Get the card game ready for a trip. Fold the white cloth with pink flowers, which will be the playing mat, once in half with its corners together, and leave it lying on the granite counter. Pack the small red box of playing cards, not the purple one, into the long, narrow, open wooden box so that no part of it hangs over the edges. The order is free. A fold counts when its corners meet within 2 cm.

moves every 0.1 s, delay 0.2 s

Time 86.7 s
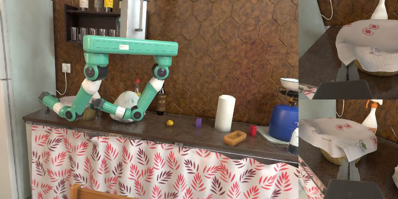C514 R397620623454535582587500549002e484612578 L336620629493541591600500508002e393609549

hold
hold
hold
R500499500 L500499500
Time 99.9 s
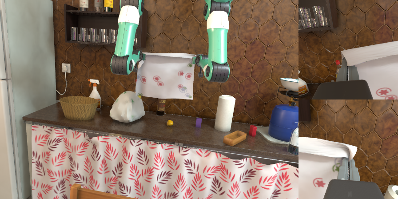C514 R575526602500509600600499500002e573528483 L490526610517509598599500483002e468528490

B486488477
B494495490
hold
hold
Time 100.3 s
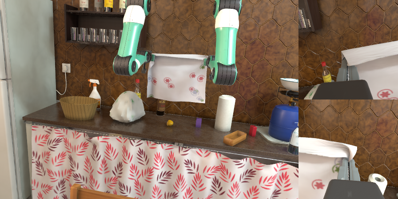C514 R588526588509509599600500491002e575528467 L505526604526509596596500474002e472528486

hold
hold
R500500500
hold
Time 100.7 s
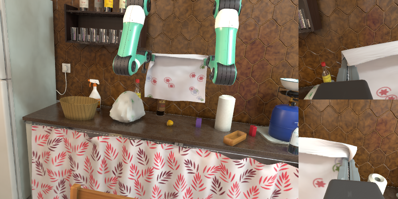C514 R588526589509509599600500491002e575528467 L504526604526509596596500474002e472528486

R500502500 L500502500
R500509500e500509500 L500509500e500509500
R500518500e499518500 L500518500e500518500
R501526500e499525500 L500526500e500525500
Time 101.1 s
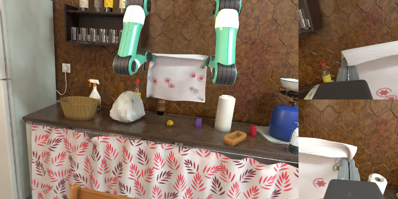C514 R588526589509509599600500491002e575528467 L504526604526509596596501474002e472528486

R501530500e499525499 L500530500e500525499
R501529500e499524499 L500529500e500524499
R500525500e500524500 L500525500e500524500
R500523500e500524500 L500523500e500524500
